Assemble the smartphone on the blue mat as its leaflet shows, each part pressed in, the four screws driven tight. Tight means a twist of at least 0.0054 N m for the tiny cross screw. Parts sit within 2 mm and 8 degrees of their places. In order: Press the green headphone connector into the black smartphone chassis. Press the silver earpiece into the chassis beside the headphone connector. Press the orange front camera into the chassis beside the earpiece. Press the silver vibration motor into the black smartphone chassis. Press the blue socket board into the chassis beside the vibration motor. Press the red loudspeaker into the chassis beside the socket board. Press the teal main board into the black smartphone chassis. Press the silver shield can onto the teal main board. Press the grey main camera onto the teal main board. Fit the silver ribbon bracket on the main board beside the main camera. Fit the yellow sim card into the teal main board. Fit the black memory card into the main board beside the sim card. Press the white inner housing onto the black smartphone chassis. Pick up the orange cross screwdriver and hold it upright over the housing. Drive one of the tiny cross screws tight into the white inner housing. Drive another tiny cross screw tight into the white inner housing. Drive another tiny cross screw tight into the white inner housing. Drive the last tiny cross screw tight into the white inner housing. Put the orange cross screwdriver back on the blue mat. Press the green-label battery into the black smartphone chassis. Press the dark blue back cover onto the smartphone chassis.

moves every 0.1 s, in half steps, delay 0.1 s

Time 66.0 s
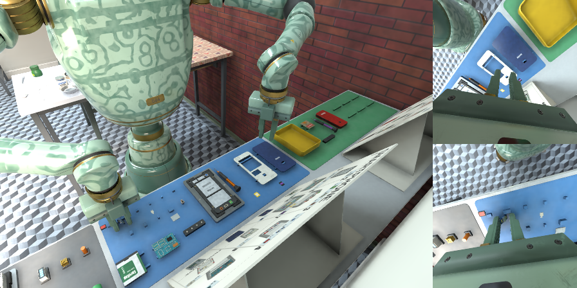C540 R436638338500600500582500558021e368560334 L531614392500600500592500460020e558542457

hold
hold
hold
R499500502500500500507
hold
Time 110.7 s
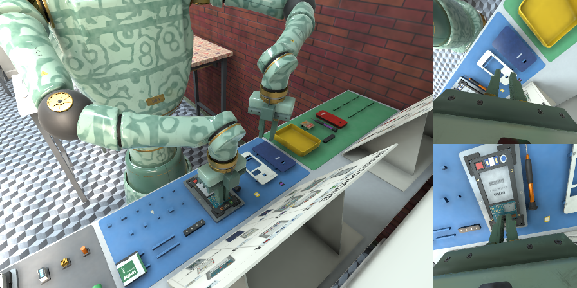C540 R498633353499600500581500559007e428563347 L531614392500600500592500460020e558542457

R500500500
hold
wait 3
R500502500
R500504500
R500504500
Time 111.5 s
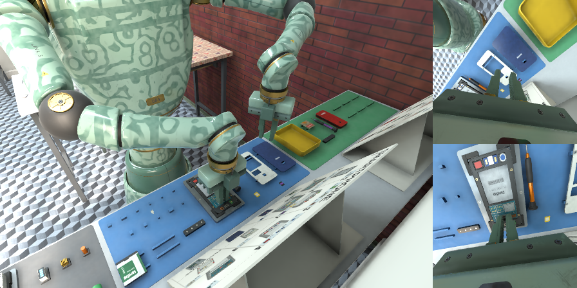C540 R499634353500600500581500559007e428563347 L531614392500600500592500460020e558542457

hold
R499502502
R499502502
hold
R500500500
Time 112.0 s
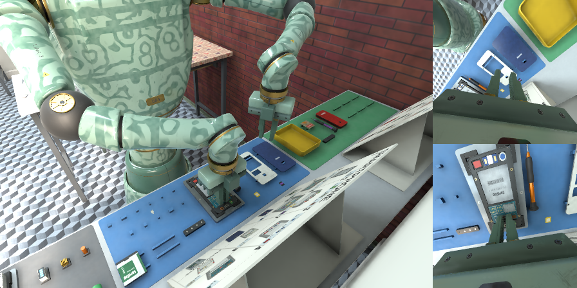C540 R499635353500600500581500559007e428564348 L531614392500600500592500460020e558542457

hold
hold
hold
R499500502
hold
hold
hold
R500498500500500500505
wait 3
R498496501
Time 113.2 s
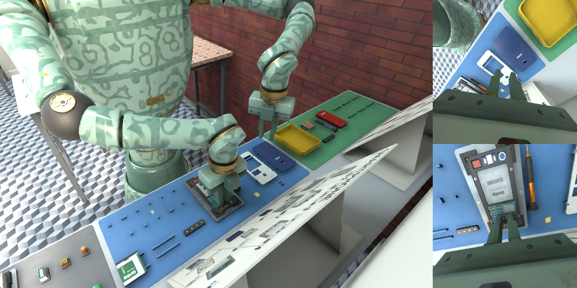C540 R499635353500600500581500559012e428564348 L531614392500600500592500460020e558542457

R498490501
R500488500
hold
R499498502500500500488
R498500501
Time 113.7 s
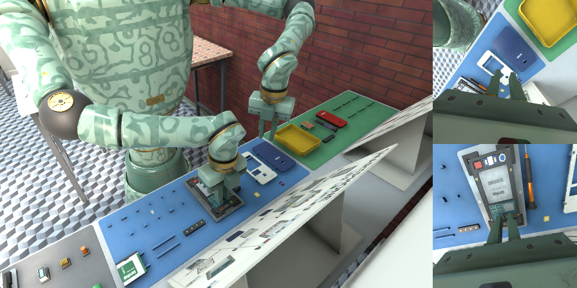C540 R499633353500600500581500559007e428563347 L531614392500600500592500460020e558542457

R496502501
R498504501
R499506502
R500506500
R500504500
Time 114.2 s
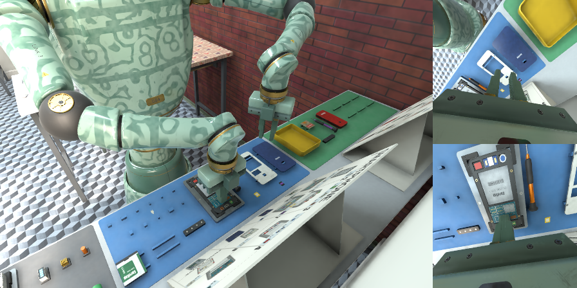C540 R498634353500600500581500559000e428563348 L531614392500600500592500460020e558542457

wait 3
R498502499
hold
R498502499500496500500
R499502498500494500500
R501502498500502500500
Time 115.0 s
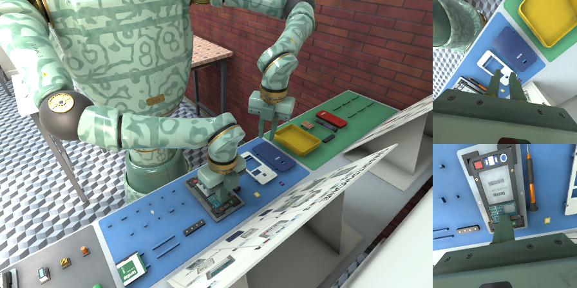C540 R498634353500600500580500561000e428564348 L531614392500600500592500460020e558542457

R500502500500510500500
R501502502
hold
R499502504500494500500
R499502504500490500500
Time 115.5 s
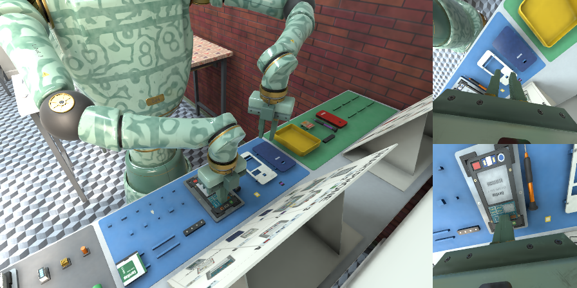C540 R498634353500600500582500558000e428564348 L530614392500600500592500460020e558542457

R497502503500496500500
R497502503500504500500
R496502501500508500500
R496502499500506500500
R499502498500498500500
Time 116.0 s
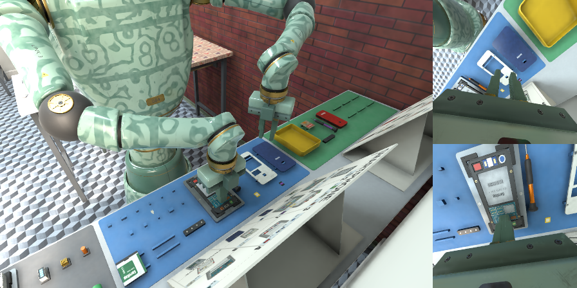C540 R498634353500600500582500558000e427564348 L531614392500600500592500460020e558542457

R499502496500492500500
R501502496
hold
R502500501500502500500
R499502502500504500500
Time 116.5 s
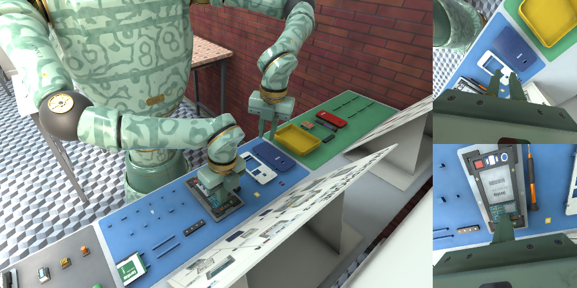C540 R498634353500600500580500560000e428564348 L530614392500600500592500460020e558542457

hold
R499504502
hold
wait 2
R491488501500494500517
R479476500500486500500
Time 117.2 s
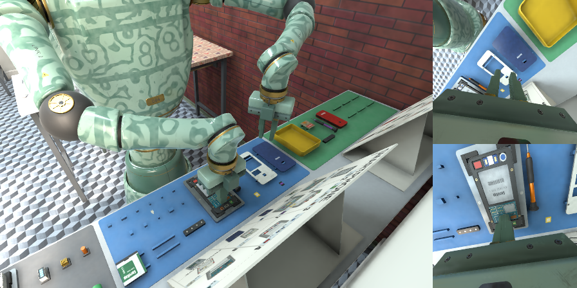C540 R498634353500600500581500559000e428564348 L531614392500600500592500460020e558542457

R466478496500468500500
R454490494500452500500
R444498493500442500500
R438500491499436502500
R436500491501434502500
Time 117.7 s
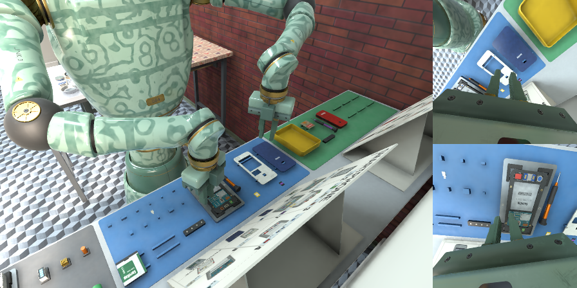C540 R487631352501600500552500586017e417563341 L531614392500600500592500460020e558542457

R433500492501434502500
R433500492499436502500
R434500490500436500500
R434502490501434502500
R435500493501436502500
